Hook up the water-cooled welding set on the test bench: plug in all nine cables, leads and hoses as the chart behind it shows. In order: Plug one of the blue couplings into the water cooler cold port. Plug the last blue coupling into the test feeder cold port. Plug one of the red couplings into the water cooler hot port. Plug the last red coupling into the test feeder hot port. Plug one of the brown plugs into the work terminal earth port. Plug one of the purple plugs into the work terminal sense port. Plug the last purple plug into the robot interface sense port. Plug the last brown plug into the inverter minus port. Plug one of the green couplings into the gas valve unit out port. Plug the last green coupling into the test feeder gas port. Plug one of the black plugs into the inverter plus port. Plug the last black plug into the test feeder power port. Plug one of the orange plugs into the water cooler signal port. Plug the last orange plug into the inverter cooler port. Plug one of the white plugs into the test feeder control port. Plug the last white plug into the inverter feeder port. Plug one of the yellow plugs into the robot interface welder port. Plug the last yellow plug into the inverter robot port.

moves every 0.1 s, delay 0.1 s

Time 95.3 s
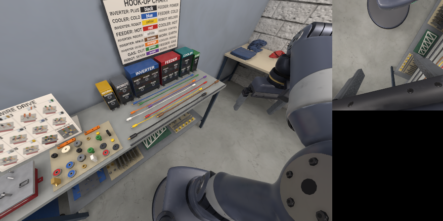C551 R587581315501600500401501516110e543525244 E510551

hold
B502498503
B507494509
B513487518
B520481528
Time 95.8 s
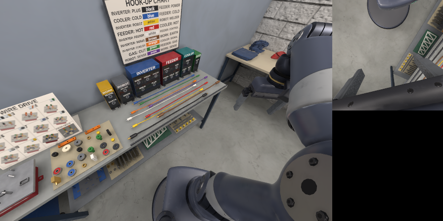C551 R587581315501600500401501516110e543525243 E510551

B527476537
B533471545
B538466552
B543462558
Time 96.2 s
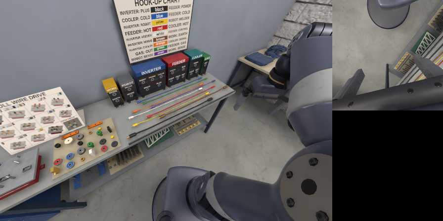C551 R587581315501600500401501516110e541525242 E510551

B547460563
B551457567
B552456569
B553455571
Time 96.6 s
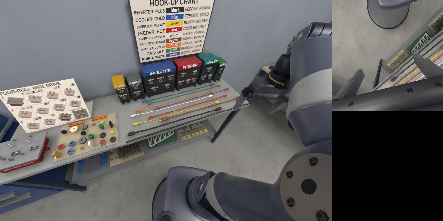C551 R587581315501600500401501516110e540525242 E510551

B553456571
B552456569
R500500501 B549458566
B546460562
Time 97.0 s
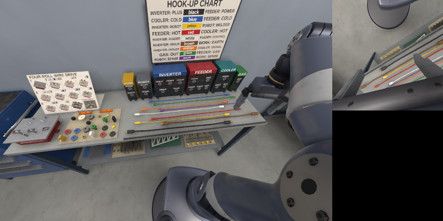C551 R587581315501600500401501516110e540525242 E510551

B542464556
B537468550
B531473543
B525477535
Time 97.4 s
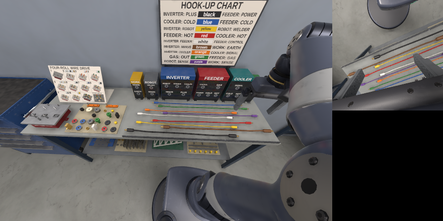C551 R587581315501600500401501516110e541525242 E510551

B518483525
B512489517
B505495508
hold
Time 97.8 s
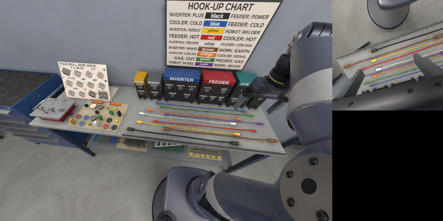C551 R587581315501600500401501516110e542525243 E510551

hold
hold
hold
E499500
E485498
